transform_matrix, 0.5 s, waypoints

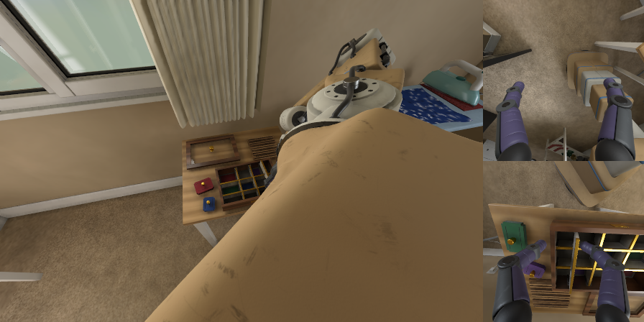R 93 -402 76, 0 -1 -100, 69 72 0, 55, tips 0 -36 146, 0 36 147. L 330 290 320, 0 0 -100, 0 -100 0, 126, tips 0 75 146, 0 -74 147. Base. Head -58 54. Camera 55 -63 655, 31 -50 -81, -85 -53 0
right matrix: -0.722 0.692 0.003 0.093 0.692 0.722 -0.006 -0.402 -0.006 -0.002 -1.000 0.076; gripper: 0.055; thumb: 0.000 -0.036 0.146; index: 0.000 0.036 0.147
left matrix: 1.000 0.001 -0.002 0.330 0.001 -1.000 0.000 0.290 -0.002 0.000 -1.000 0.320; gripper: 0.126; thumb: 0.000 0.075 0.146; index: 0.000 -0.074 0.147
base: 0.000 0.000 0.000
head: -1.012 0.937

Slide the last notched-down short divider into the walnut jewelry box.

right matrix: -0.722 0.692 0.003 0.107 0.692 0.722 -0.006 -0.391 -0.006 -0.003 -1.000 0.076; gripper: 0.041; thumb: 0.000 -0.028 0.146; index: 0.000 0.028 0.147
left matrix: 1.000 0.001 -0.001 0.330 0.001 -1.000 0.000 0.290 -0.001 0.000 -1.000 0.320
head: -1.011 0.937
